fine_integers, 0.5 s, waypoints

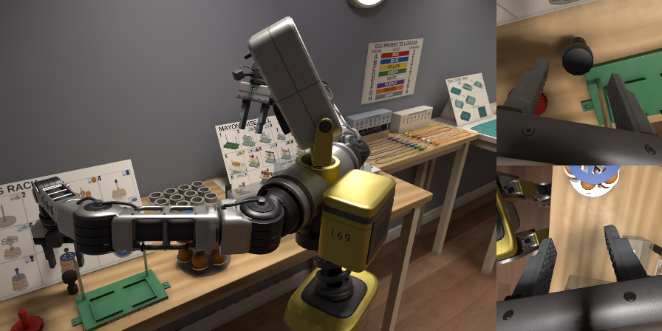R 304 -98 1273, 2 34 -94, 100 -4 0, 51. L 549 378 982, 0 0 -100, -75 -66 0, 61. Base. Camera -304 738 1617, 54 -73 -41, -80 -59 0
30368,-9783,127348,-20732,-20003,-3656,5080,54905,37785,98157,28591,-12961,43,6101,0,0,0

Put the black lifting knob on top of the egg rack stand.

30367,-9774,127345,-20732,-20004,-3653,5080,55191,37769,93010,28597,-12964,45,6101,-8,4,1
